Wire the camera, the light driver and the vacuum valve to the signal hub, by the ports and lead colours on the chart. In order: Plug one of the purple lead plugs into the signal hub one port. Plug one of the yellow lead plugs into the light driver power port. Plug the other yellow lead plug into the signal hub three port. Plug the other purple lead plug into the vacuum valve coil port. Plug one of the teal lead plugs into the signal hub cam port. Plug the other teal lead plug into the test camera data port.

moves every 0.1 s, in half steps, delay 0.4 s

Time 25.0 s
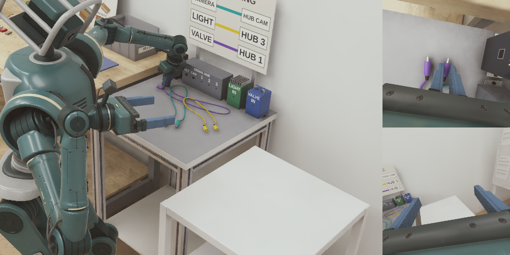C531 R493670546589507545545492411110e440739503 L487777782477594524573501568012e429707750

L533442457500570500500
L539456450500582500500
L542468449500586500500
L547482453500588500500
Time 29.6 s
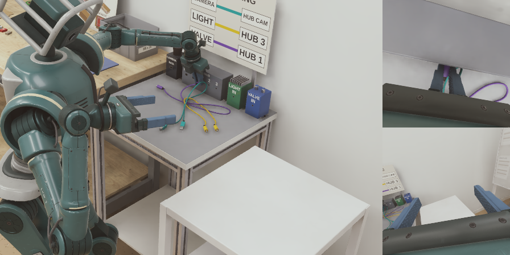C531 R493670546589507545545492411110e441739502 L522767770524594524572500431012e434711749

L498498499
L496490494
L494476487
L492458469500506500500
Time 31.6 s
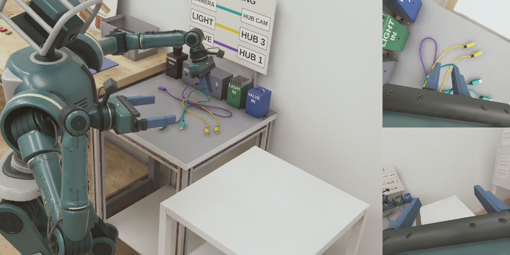C531 R493670546589507545545492411110e441739502 L530753716526594477436500423024e444718744

L514536461500550500500
L509528476500532500500
L505520487500516500500
L502516494501506498500
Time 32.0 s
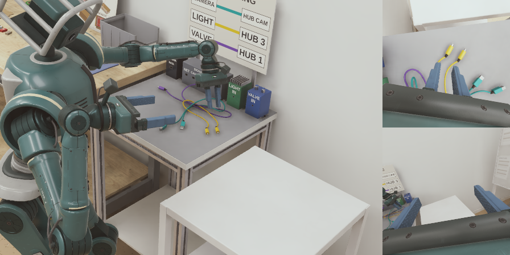C531 R493670546589507545545492411110e441739502 L535760703511594467405500468024e457724735

L501518498
L501514498
hold
hold
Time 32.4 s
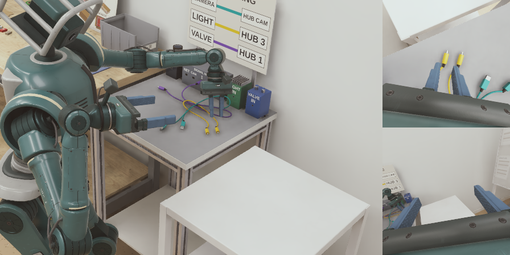C531 R493670546589507545545492411110e441739502 L536765699506594465401500484024e460726731

hold
hold
hold
hold
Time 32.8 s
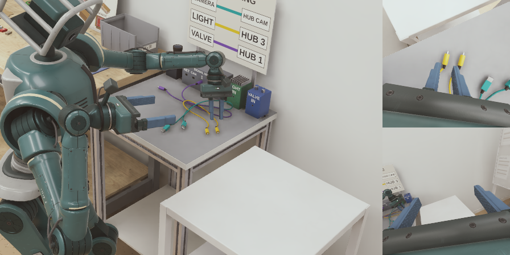C531 R493670546589507545545492411110e441739502 L536767699506594465401500484024e460727731

hold
L503506492500502500500
L503514486500504500500
L504526482500504500500
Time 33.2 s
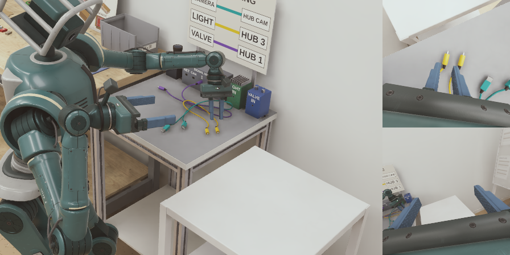C531 R493670546589507545545492411110e441739502 L536767699506594465401500484024e460727731

L504534484500504500500
L503534491
L501532496500502500497
L500526500
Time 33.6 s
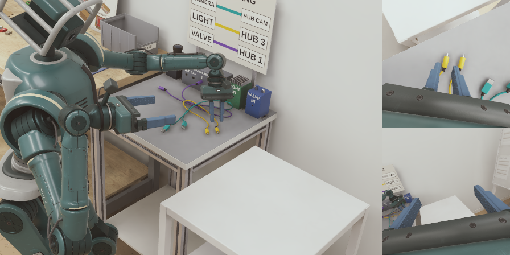C531 R493670546589507545545492411110e441739502 L537770696505594465401500486024e461728730

L500522500
L500512500
hold
L500512500502500501476
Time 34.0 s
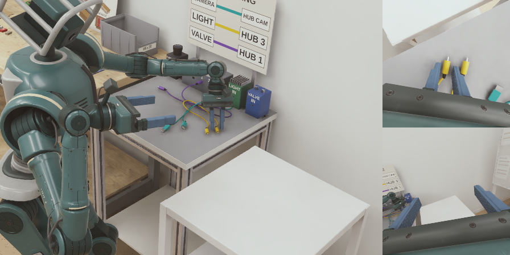C531 R493670546589507545545492411110e441739502 L537776695504594465401500487024e461731728

hold
hold
hold
hold
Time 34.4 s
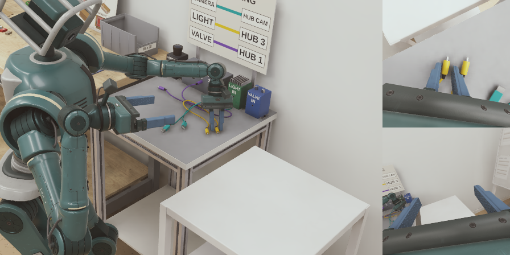C531 R493670546589507545545492411110e441739503 L536777695504594465401499487014e461731728

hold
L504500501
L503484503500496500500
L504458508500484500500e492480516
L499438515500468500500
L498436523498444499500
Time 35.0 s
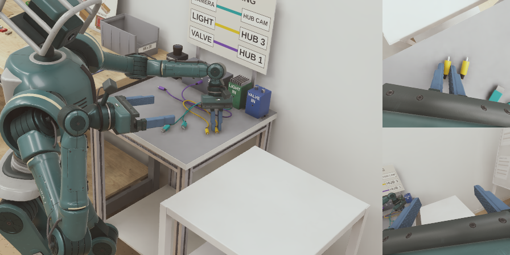C531 R493670546589507545545492411110e441739502 L537777695504594465401499487012e461731728

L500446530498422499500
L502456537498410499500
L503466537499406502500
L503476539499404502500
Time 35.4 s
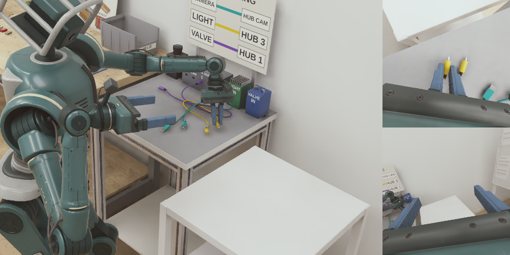C531 R493670546589507545545492411110e441739502 L537768697510594467404500471012e458727733

L505484540497404501500
L505490544497404501500
L507494545497404501500
L511500546500406500500
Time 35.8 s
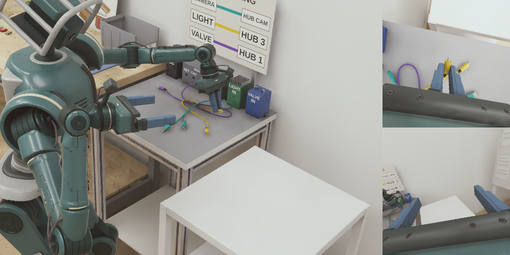C531 R493670546589507545545492411110e441739502 L538759705528594480441500419012e452724738

L514506550500406500500
L516514555499410502500
L521522559499416502500
L527532559500438500500
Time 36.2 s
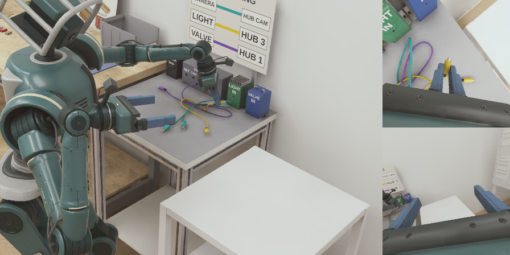C531 R493670546589507545545492411110e441739502 L539757713535594499498500400012e451724739

L530538553501462498500
L524532539501484498500
L518522526
L510510512500500500500
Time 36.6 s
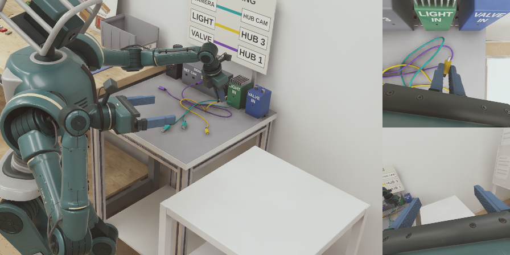C531 R493670546589507545545492411110e441739502 L543760726527594522564500423012e459727732

hold
hold
hold
L505500487
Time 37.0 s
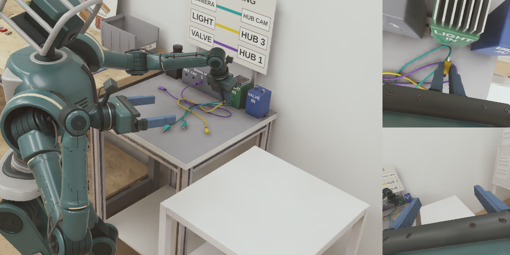C531 R493670546589507545545492411110e441739502 L548766733524594525572500431012e461728730

L508500473
L513500454
L516502440
L518504432
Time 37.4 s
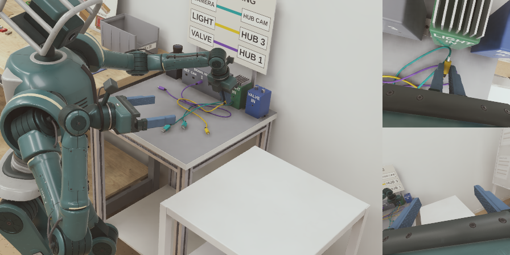C531 R493670546589507545545492411110e441739502 L548766732524594525572500431012e462728729

L517508440
L512522455e516506480
L508532473
L505536487
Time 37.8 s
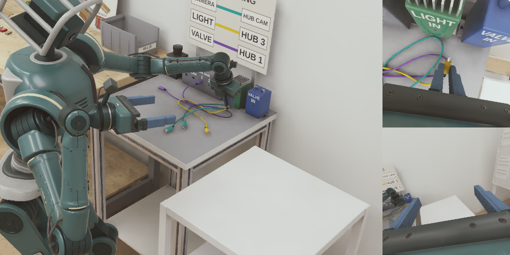C531 R493670546589507545545492411110e441739502 L551767721524594526572500431012e466730724

L501534496
L500530500
L500524500
L500518500
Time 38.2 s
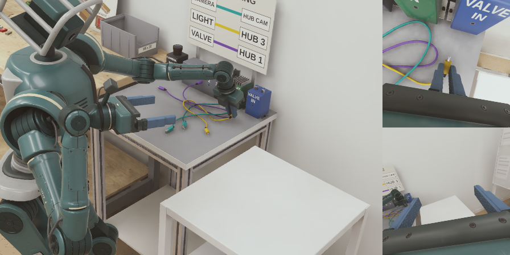C531 R493670546589507545545492411110e441739502 L553772714524594526572500431012e468732721

hold
hold
hold
hold
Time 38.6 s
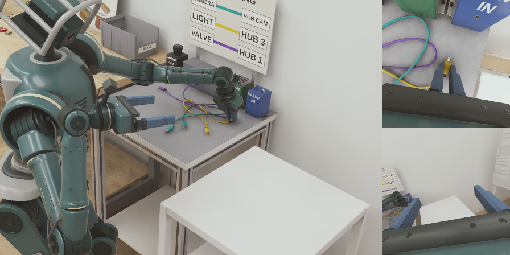C531 R493670546589507545545492411110e441739502 L553776714525593526572499431012e468733720

L498508499499500502510
L500500500499500502508
L501494503
L501494503
L500504500
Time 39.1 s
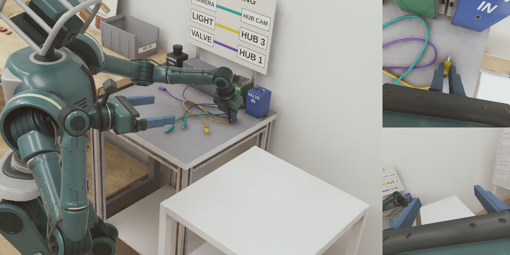C531 R493670546589507545545492411110e441739502 L553776714525593526572500431016e468733720

L500512500500500500480
L500512500
hold
hold
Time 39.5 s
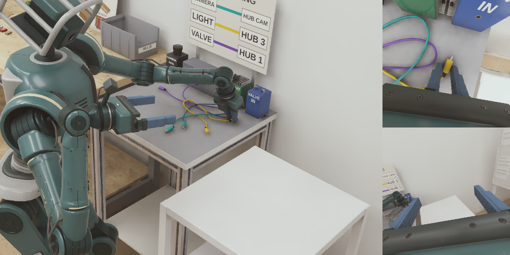C531 R493670546589507545545492411110e441739502 L553776714525594525572500431020e468733720

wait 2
L500496500
L498480506
L487454525
L475438544
L469452567
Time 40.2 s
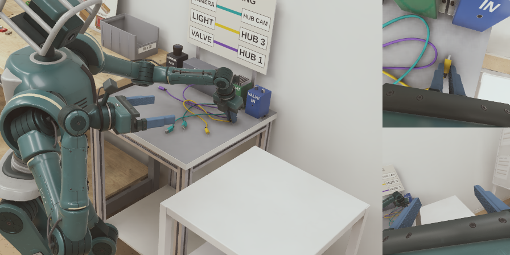C531 R493670546589507545545492411110e441739502 L553776715524593526572500431011e468733720

L474476578
L487496565
L500504540
L505506517
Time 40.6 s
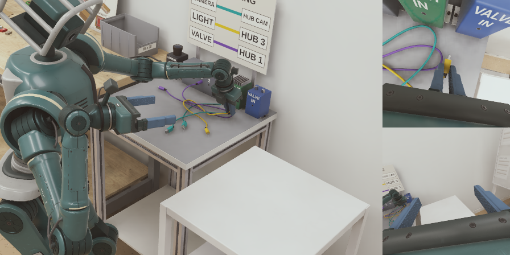C531 R493670546589507545545492411110e441739502 L550767721525593525572500431011e464729727

L502502505
hold
L500500500
hold
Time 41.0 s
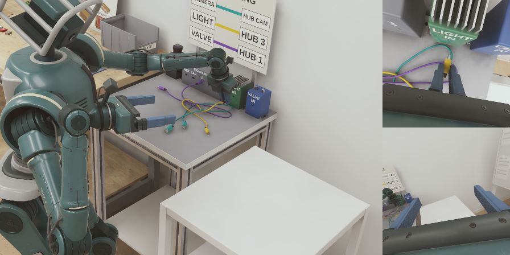C531 R493670546589507545545492411110e441739502 L548766733524594525572500431011e461728730

hold
hold
L502500507
L502500511
L503500514
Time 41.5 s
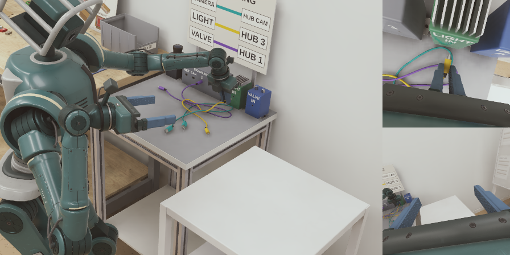C531 R493670546589507545545492411110e441739502 L548766733524594525572500431011e461728730

L506500513
L509498512
L511498510
L511500510
L510502512501500498500
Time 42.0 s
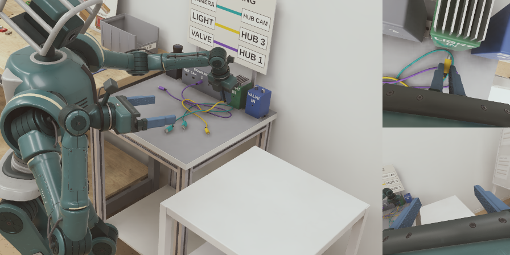C531 R493670546589507545545492411110e441739502 L548766735524594525572500431011e462727730

L510500512
L512500513
L516500514503500497500
L517500517
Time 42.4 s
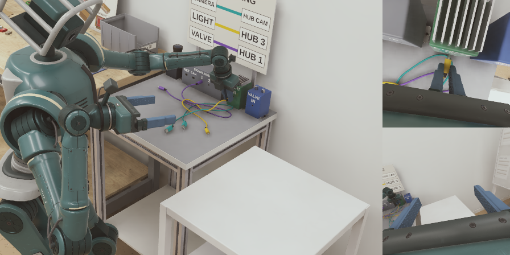C531 R493670546589507545545492411110e441739502 L550766737524594525573500431012e463727729

hold
L511500510
hold
hold
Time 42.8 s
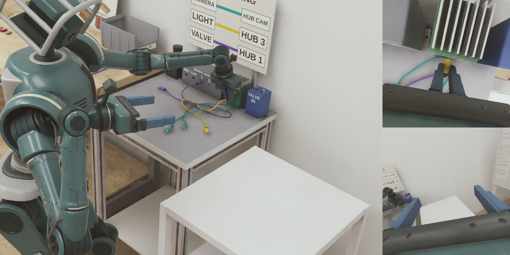C531 R493670546589507545545492411110e441739502 L552766739524594526573500431011e465726728

L507500505
L504500501501502496500
L501500498
L498500495
L498500495500500500500
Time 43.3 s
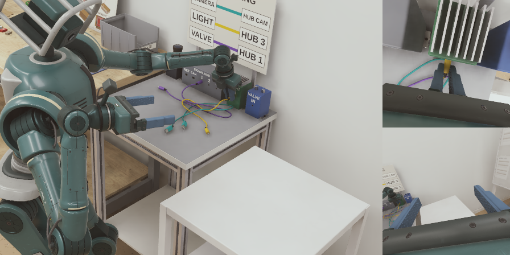C531 R493670546589507545545492411110e441739502 L552766739524594526572501431011e465726728

hold
hold
hold
L501500498
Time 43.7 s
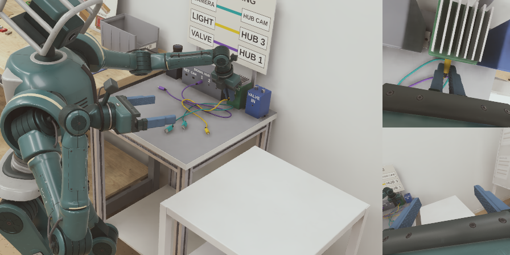C531 R493670546589507545545492411110e441739502 L552766739525593526572500431011e464727728

L504500501497500501512
hold
hold
hold
L498498499
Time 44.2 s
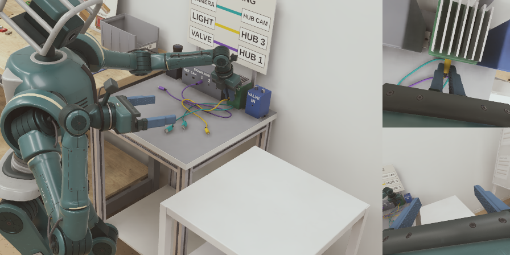C531 R493670546589507545545492411110e441739502 L552766739525593526572500431011e464726728

L495488496
L491476490
L482456474500506500500e485486518
L472442460500516500500
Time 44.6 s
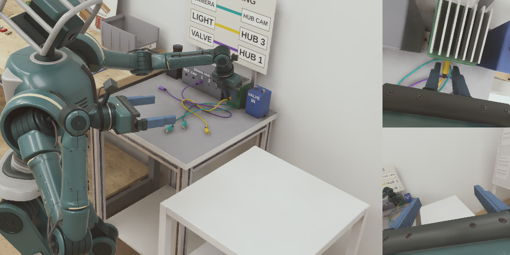C531 R493670546589507545545492411110e441739502 L552766739524594525572500431023e465726728

L465442445500538500500
L462454435502562501500
L464470434502578501500
L466480435500586500500
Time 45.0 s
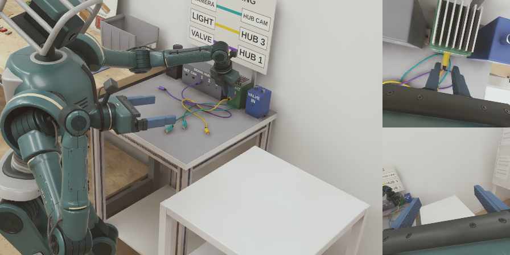C531 R493670546589507545545492411110e441739503 L549758734526594524569500427023e462724731

L468492435500590500500
L469498438500590500500
L471508438499592502500
L473512441499592502500
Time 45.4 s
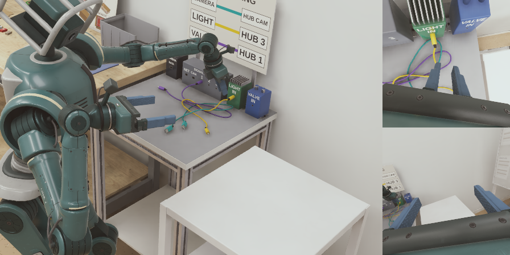C531 R493670546589507545545492411110e441739503 L541751721534594509524500403023e454722737

L476518444502592501500
L477524447503592499500
L479532448500590500500
L480538450500586500500
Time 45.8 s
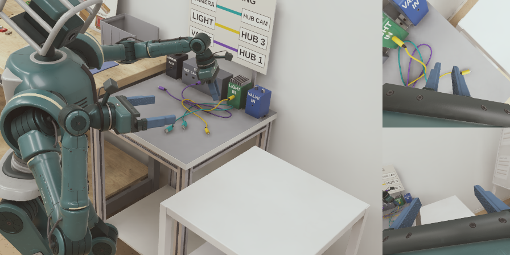C531 R493670546589507545545492411110e441739503 L535752708531594486459500409023e450722740

L483540460500572500500
L487540472502558501500
L493530485502536501500
L497520490500520500500
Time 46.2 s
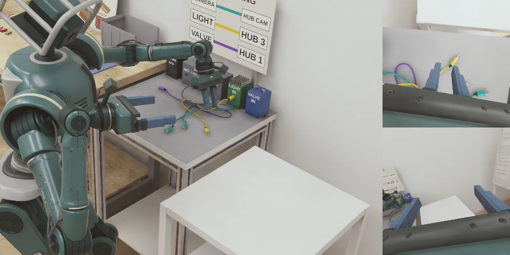C531 R493670546589507545545492411110e441739503 L530758697516594470412500452023e452724737

L499518496
L499518497
L498512499
hold
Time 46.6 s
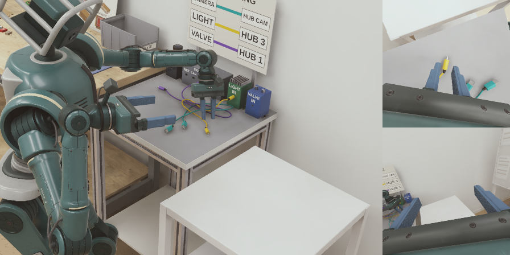C531 R493670546589507545545492411110e441739503 L528764693506594467402499480023e455727735

hold
hold
L499514502501498498500
L499528504
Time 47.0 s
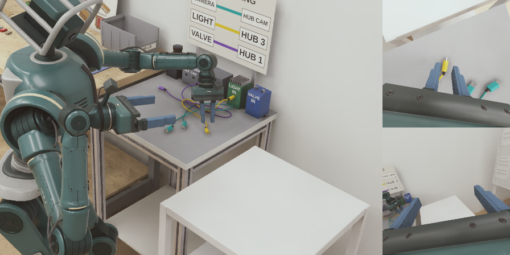C531 R493670546589507545545492411110e441739503 L528767692506594467402499481023e455728735

L499538504500498500500
L499538502500498500497
L500534500
L500528500
L499516502
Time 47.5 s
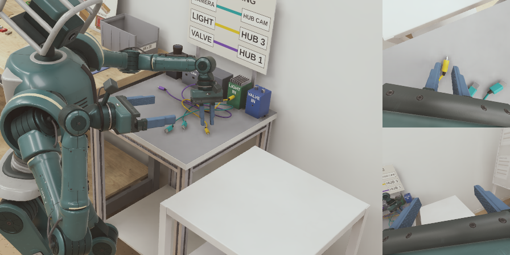C531 R493670546589507545545492411110e441739503 L528772693507594467402500480023e453729735

hold
L499506502500500500480
hold
hold
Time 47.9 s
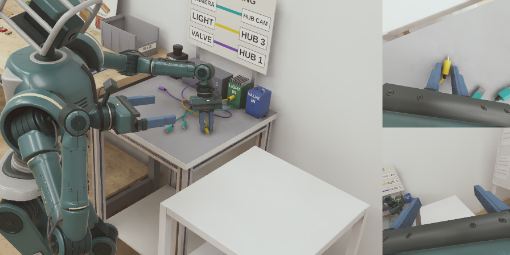C531 R493670546589507545545492411110e441739503 L528777693508594467402501479020e452731734

L504506501
hold
hold
L502494501
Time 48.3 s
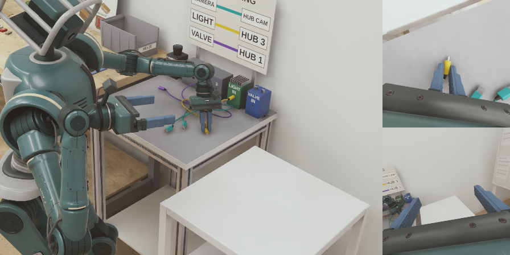C531 R493670546589507545545492411110e440739503 L527777693507594467402500480012e452731734

L501476504502496501500
L500448513500484500500
L496430524500468500500e484464526
L492430540500444500500
L490440550497424501500
